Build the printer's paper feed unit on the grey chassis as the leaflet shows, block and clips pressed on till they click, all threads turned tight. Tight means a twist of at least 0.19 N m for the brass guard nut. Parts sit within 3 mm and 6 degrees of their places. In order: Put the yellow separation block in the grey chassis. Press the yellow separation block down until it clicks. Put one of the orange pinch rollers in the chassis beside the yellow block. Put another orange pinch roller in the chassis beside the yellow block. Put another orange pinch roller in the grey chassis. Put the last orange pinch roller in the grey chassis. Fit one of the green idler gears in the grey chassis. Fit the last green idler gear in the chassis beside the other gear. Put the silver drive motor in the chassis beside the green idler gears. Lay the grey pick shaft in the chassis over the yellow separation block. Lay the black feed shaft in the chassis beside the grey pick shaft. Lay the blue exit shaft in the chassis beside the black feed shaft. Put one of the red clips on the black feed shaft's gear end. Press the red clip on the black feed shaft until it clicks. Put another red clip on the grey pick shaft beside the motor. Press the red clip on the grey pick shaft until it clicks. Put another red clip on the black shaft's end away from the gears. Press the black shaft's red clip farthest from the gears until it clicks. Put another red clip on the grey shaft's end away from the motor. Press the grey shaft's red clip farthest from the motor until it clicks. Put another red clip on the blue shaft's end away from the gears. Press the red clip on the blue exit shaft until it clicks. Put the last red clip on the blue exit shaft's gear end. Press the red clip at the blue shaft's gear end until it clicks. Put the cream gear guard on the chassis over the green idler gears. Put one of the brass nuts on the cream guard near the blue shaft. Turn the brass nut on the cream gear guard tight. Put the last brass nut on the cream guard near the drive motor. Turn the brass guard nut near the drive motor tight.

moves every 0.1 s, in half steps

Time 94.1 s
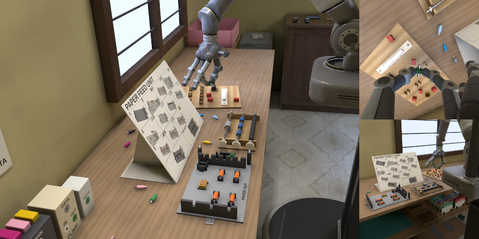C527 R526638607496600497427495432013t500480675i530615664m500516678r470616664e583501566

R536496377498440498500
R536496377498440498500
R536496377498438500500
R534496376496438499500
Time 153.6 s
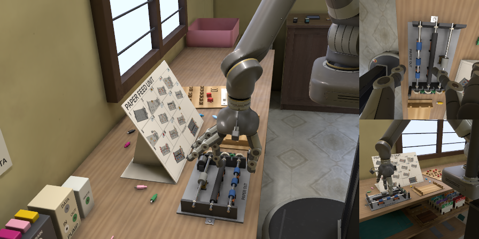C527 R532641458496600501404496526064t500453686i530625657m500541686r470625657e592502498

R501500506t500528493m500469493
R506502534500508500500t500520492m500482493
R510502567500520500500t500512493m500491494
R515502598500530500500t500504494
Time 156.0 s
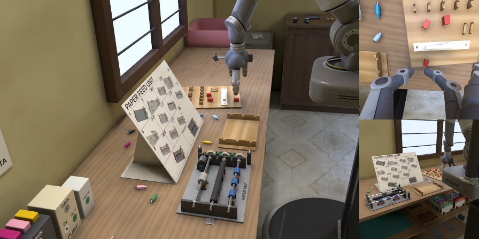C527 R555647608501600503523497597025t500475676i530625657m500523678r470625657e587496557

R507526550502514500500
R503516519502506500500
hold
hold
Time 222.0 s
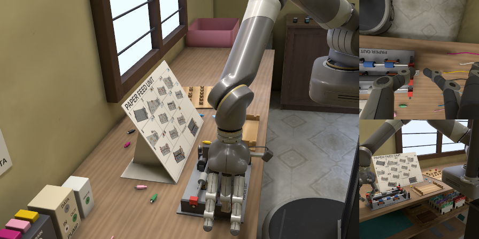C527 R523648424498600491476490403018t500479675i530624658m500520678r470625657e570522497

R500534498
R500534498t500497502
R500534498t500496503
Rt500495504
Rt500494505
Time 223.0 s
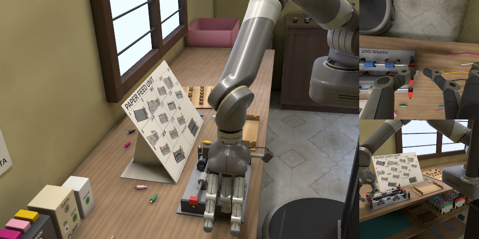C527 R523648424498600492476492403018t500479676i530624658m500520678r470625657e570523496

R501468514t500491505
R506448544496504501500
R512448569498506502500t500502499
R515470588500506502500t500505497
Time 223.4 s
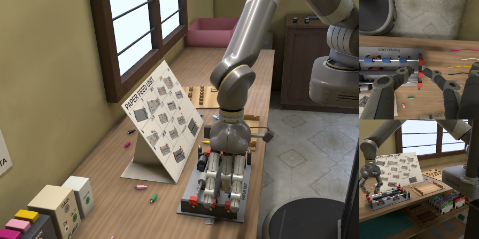C527 R525639435496599490473490404024t500472679i530624658m500520678r470625657e574513504

R513488596502508502500t500506496
R514490600502508500500
R514490600502510500500
R513492598504510501500
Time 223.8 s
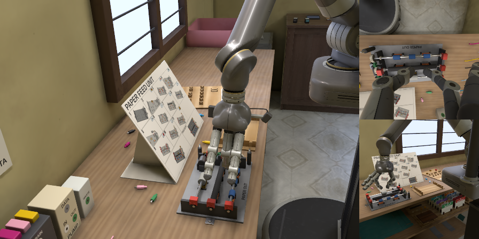C527 R528637457494599491467490406019t500477676i530624658m500520678r470625657e580502516

R513492598504510499500
R513492600502512498500
R513492600502510500500
R513492598502510500500
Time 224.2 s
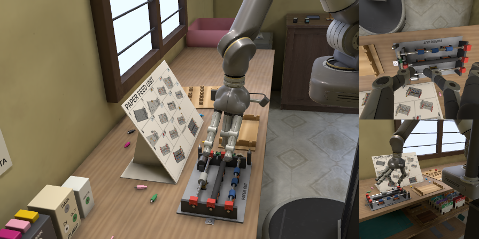C527 R531635479493599493460491409019t500477676i530624658m500520678r470625657e587495527

R513492598502510500500
R513494600502510500500
R513494600504512501500
R511492597504512501500
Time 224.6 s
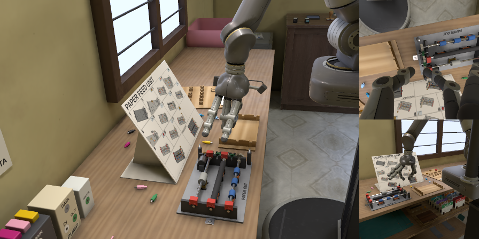C527 R534633502491599495452491413019t500477676i530624658m500520678r470625657e595490535

R511492597502510500500
R513492600502510498500
R513492600502510498500
R513492598502510500500
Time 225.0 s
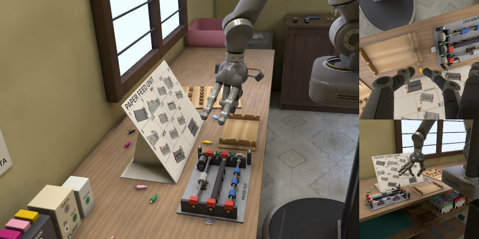C527 R537631524491600496445492417019t500477676i530624658m500520678r470625657e602486543

R511494597504512501500
R507494599504512501500
R500496600502512500500
R494500599502512500500
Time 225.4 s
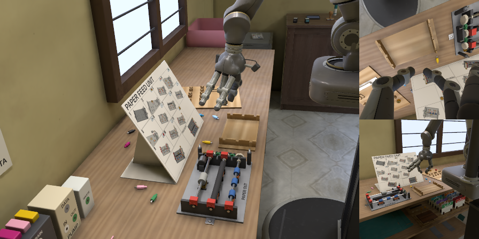C527 R538630543490599498439492421019t500477676i530624658m500520678r470625657e607485548

R488504599504512501500
R484504599504510501500
R484504599504510501500
R484504599504512501500
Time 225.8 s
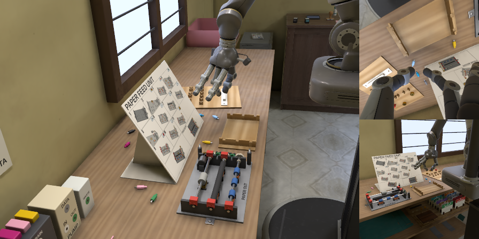C527 R534631568490599501432494427019t500477676i530624658m500520678r470625657e605487555

R484504599504512501500
R483504596506512501500
R485504597506512501500
R485504597504512503500
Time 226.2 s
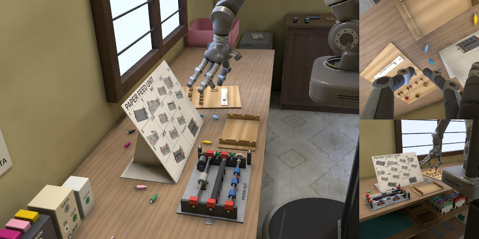C527 R531632588490599504426495433019t500477676i530624658m500520678r470625657e601490563

R482506598504512503500
R478506598504512501500
R469508592504510501500
R458514586502510500500
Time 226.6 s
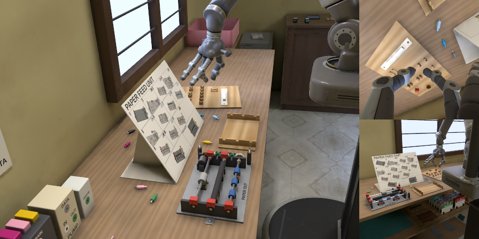C527 R525634612490599507420496441019t500477676i530624658m500520678r470625657e596496572

R449520582502510500500
R441522577502510500500
R440522575502510500500
R438524574502510502500
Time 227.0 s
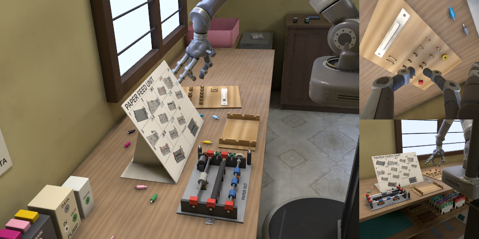C527 R512639630491599508415497447019t500477676i530624658m500520678r470625657e586507582

R438524574504510503500
R438522574504510503500
R436522572502510502500
R438526572502510500500
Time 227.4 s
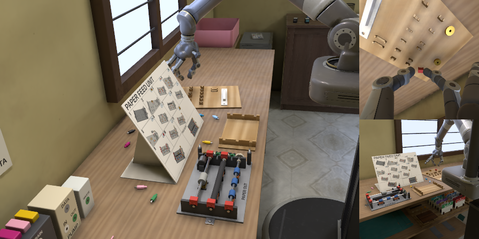C527 R498644646491599510411497454019t500477676i530624658m500520678r470625657e576523590

R449528560502508500500
R467528539502504502500
R484520520
R495510505
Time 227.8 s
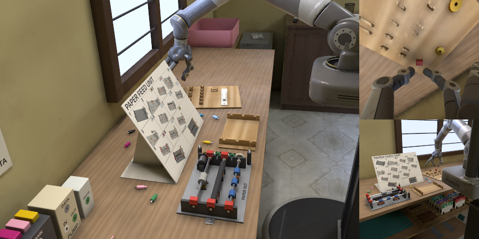C527 R492650654492599510410497457019t500477676i530624658m500520678r470625657e570537595

hold
hold
hold
R500510500500502500500t500494500m500506500
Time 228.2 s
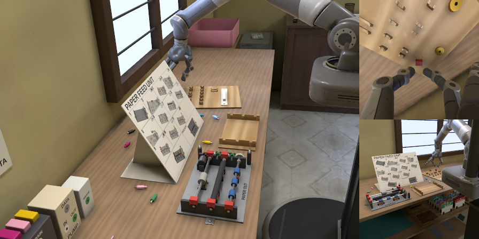C527 R492650654491599511410497457019t500477676i530624658m500520678r470625657e570537595

R500522500
R498534498t500495500
R498538498
R500532500
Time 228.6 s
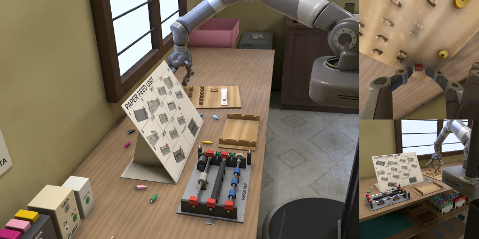C527 R491658654492599511410497458030t500472676i530624658m500526678r470625657e568541596

R502522500
R502510500
hold
hold
Rt500504500m500495500
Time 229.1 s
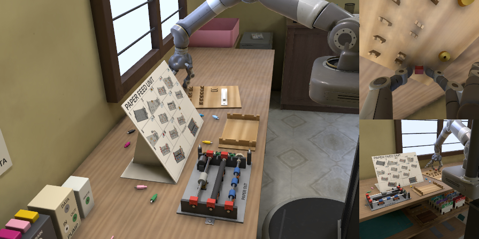C527 R492660654491599511410497458031t500472676i530624658m500526678r470625657e568542596

Rt500505500m500494500
hold
Rt500505500m500494500
Rt500505500m500494500
Rt500501500m500499499
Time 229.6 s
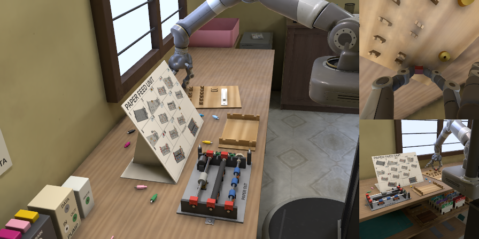C527 R492660654491599511410497458019t500477676i530624658m500520679r470625657e568542596

Rt500503499i500499500m500494497r500499501
Rt500506497i500496503m500488495r500495504
Rt500509496i500492506m500485494r500492507
R500492500i500492506r500492506
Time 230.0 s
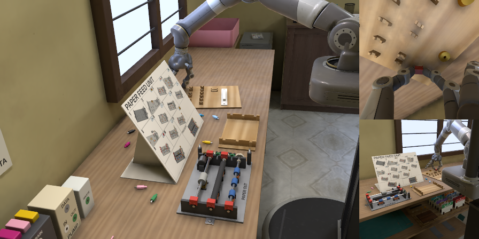C527 R492660654491599511410497458017t500478676i530618663m500518678r470622659e568542596

R500482500t500509497i500495504m500486495r500492506
R500466500i500498502r500492506
R500456500r500492505
R500468500i500499500r500492505
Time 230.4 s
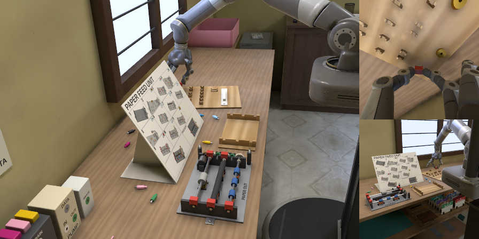C527 R492654654491599511410497458017t500478675i530609669m500518678r470613666e569538595

Ri500499501r500492505
Ri500497502r500492505
Ri500495503r500492505
R503496496i500497502
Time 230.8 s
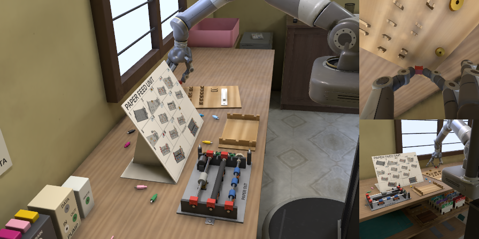C527 R492652654491599511410497458017t500478675i530607671m500518678r470602673e569538595

R522486480500502500500
R544474457500504500500i500499501
R566462437500506500500i500499500
R579456423500508500500i500501499
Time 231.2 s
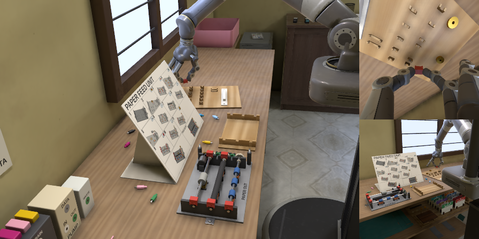C527 R501647645491599511408496460017t500478675i530605672m500518678r470599675e575524590

R582458415500508500500i500503498
R579464409498508498500
R575476402498510498500
R567488396498512498500
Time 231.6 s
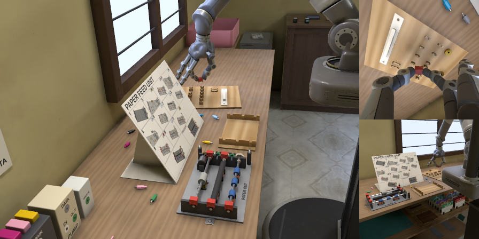C527 R518639625491599512406496466017t500478675i530606672m500518678r470599675e586504577

R564494392498512498500
R563496389498512498500
R563498389498514498500
R563498389498512498500
